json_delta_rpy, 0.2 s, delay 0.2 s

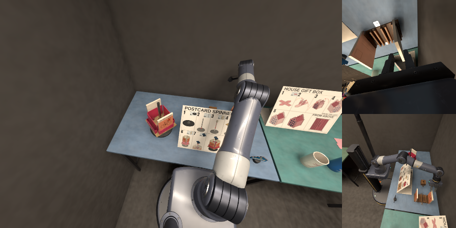R 708 -246 191, 0 -39 -92, 100 0 0, 28. Base. Head 10 53. Camera 15 165 772, 59 10 -80, 17 -99 0

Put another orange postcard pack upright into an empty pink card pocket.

{"arm": {"position": {"x": 0.7, "y": -4.9, "z": -15.3}}}
